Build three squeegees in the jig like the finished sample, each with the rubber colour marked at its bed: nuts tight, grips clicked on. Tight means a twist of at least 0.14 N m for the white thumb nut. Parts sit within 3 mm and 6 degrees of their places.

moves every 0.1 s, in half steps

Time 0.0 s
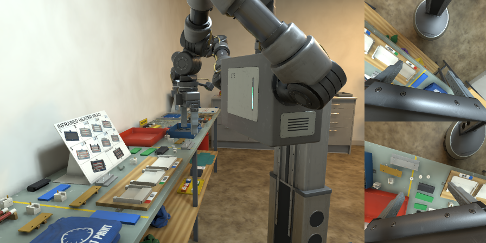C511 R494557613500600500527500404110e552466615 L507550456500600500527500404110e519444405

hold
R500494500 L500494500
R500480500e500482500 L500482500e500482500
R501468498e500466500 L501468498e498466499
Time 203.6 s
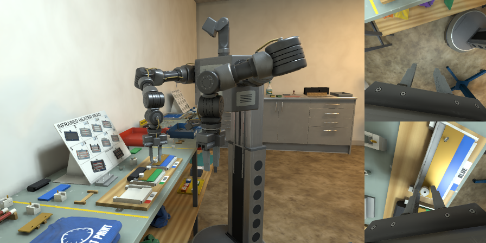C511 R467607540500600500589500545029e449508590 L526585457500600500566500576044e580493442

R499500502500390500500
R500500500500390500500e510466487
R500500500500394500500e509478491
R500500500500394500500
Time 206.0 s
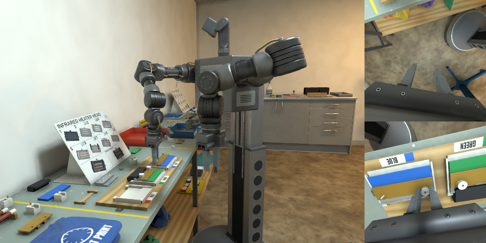C511 R467607540500600500482500402020e452500588 L526585457500600500565500576044e580493442

R500500500500500500493
R500500500500500500504
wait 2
R500500500500524500500
R500500500500550500500
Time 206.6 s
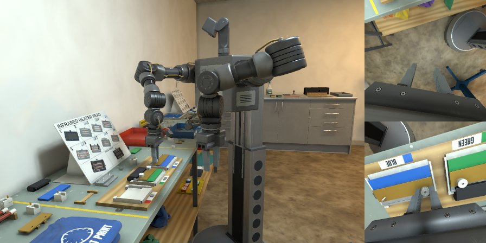C511 R467607540500600500472500404020e452500588 L526585457500600500566500576044e580493442

R500500500500578500500
R500500500500600500500
R499500502500610500500
R499500502500612500500
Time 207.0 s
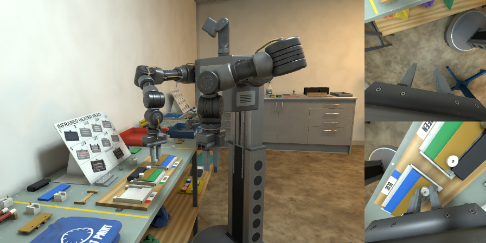C511 R466607540500600500416500445020e450506590 L526585457500600500566500576044e580493442

R500500500500610500500
R500500500500612500500
R502500501500612500500
R502500501500612500500e497520505
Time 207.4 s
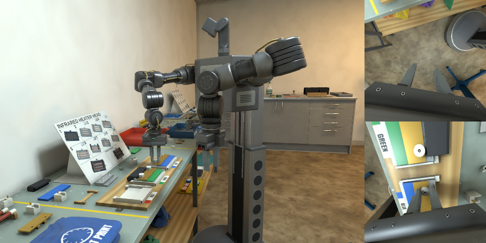C511 R466607540500600500402500522020e448512592 L526585457500600500566500576044e580493442

R502500501500612500500e500504500
R500500500500612500500
R500500500500612500500e501502498
R500500500500612500500e502496496
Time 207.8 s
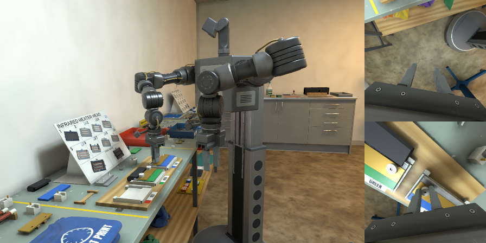C511 R466607540500600500447500585020e448514592 L526585457500600500566500576044e580493442

R500500500500612500500e501496498
R500500500500614500500e500500500
R500500500500612500500e500500500
R500498500500612500500e500496500
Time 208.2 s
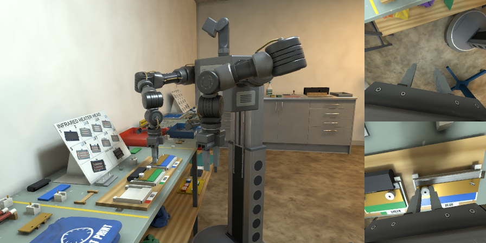C511 R466607540500600500524500597020e448513592 L526585457500600500566500576044e580493442

R500498500500612500500e499502502
R500498500500612500500e499498502
R500500500500612500500e500504500
R502498501500612500500e499498502
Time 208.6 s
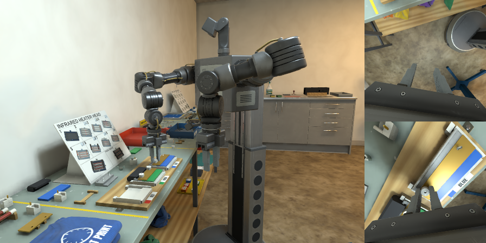C511 R466607540500600500586500550020e448514592 L526585457500600500566500576044e580493442

R502498501500612500500e499500502
R500498500500612500500e500494500
R500500500500612500500
R500498500500608500500e499498502
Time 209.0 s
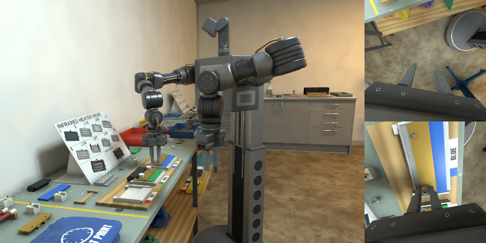C511 R467607540500600500596500473020e448514592 L526585457500600500566500576044e580493442

R499498502500596500500
R500498500500570500514
R502500501500520500509
R502498501500468500500e501484498
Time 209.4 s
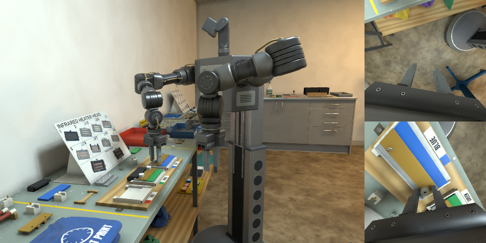C511 R467607540500600500582500443034e448515593 L526585457500600500566500576044e580493442

R501500503500426500500
R500500500500402500500
R500500500500394500500
R500498500500392500500e507468486
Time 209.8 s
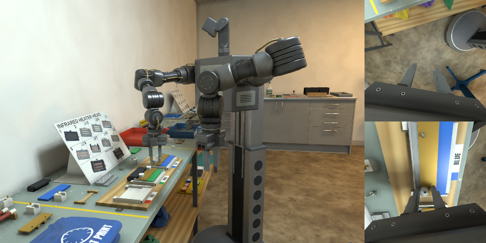C511 R467607540500600500600500508029e449510591 L526585457500600500565500576044e580493442

R499500502500390500500
R499500502500390500500
R500500500500392500500
R500498500500390500500e514464484
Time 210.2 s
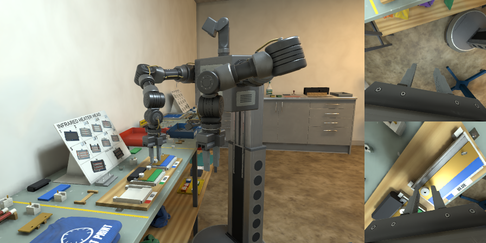C511 R467607540500600500565500576029e450504589 L526585457500600500566500576044e580493442

R500500500500392500500e509480491
R500498500500390500500e504488495
R500500500500392500500e497500501
R499498502500390500500e500498500
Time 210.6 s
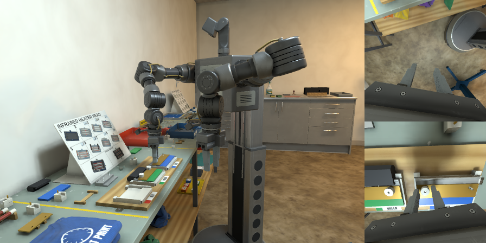C511 R466607540500600500493500600029e452501588 L526585457500600500566500576044e580493442

R500500500500392500500e497500501
R500500500500390500500e497502501
R500500500500390500500e500502500
R500500500500392500500e497498501
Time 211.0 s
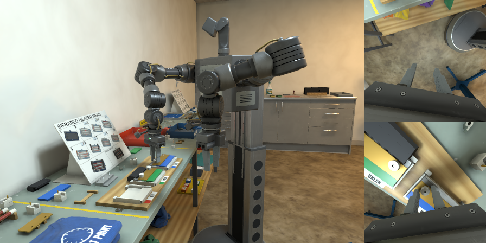C511 R466607540500600500425500566029e451501588 L526585457500600500565500576044e580493442

R500500500500390500500e497500501
R500500500500390500500
R500498500500390500500e497496501
R502498501500390500500e496502503
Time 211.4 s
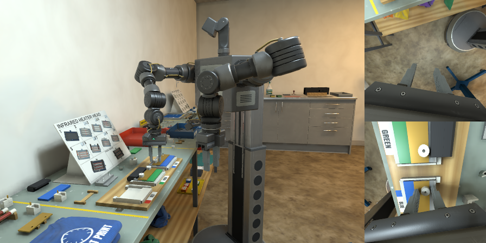C511 R467606540500600500400500493029e452500587 L526585457500600500566500576044e580493442

R501500503500390500500e499504502
R500500500500390500500e497498501
R500500500500392500500e500498500
R500500500500390500500e496502503
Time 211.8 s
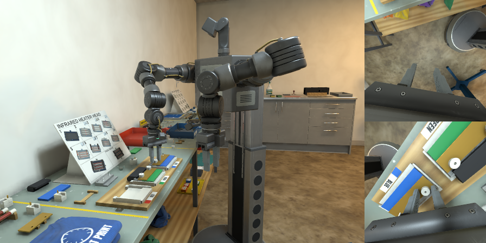C511 R467607540500600500434500425029e452501588 L526585457500600500566500576044e580493442

R500500500500392500500
R500500500501396498485e500502500
R500500500500426500500
R499500502500460500500
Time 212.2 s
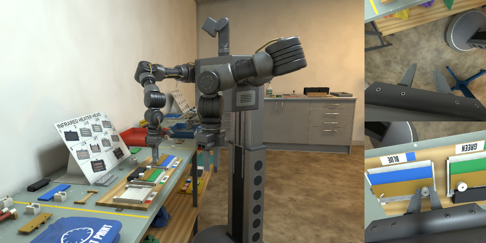C511 R467607540500600500490500401020e451501588 L526585457500600500566500576044e580493442

R499500502500484500500
hold
R499500502500500500494
hold
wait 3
